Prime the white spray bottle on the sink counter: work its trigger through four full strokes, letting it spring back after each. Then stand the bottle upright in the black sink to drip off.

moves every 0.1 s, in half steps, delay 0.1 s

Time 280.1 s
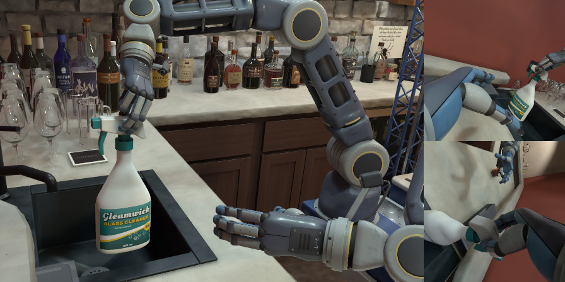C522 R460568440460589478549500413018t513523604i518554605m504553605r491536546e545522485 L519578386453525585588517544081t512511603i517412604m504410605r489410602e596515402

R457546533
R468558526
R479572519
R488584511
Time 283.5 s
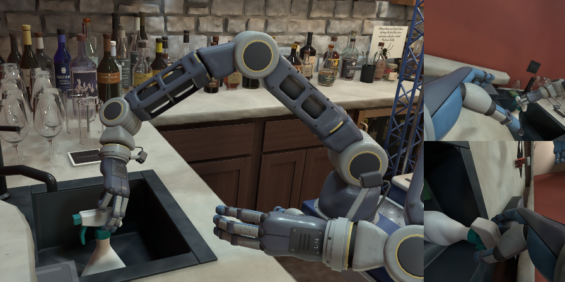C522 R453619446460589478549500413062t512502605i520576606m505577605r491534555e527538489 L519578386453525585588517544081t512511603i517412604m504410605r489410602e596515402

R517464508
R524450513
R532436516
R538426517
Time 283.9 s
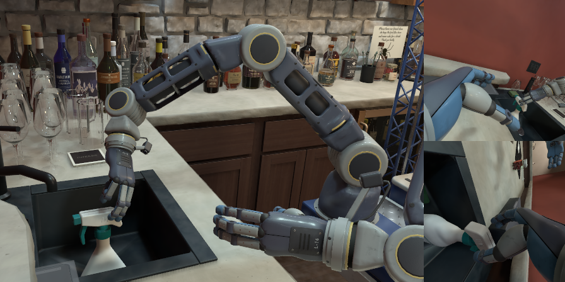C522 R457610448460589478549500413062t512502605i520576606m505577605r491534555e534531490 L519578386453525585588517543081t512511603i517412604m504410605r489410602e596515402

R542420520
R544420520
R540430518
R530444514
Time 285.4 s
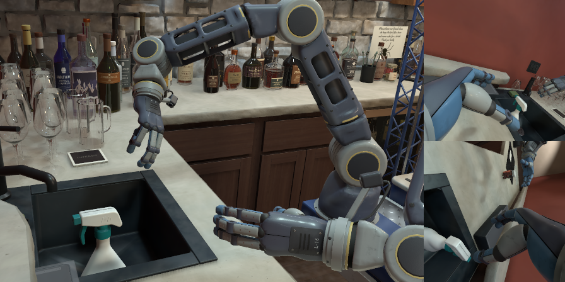C522 R469587454460589478549500413062t512502605i520576606m505577605r491534555e549520492 L519578386453525585588517544081t512511603i517412604m504410605r489410602e596515402

done
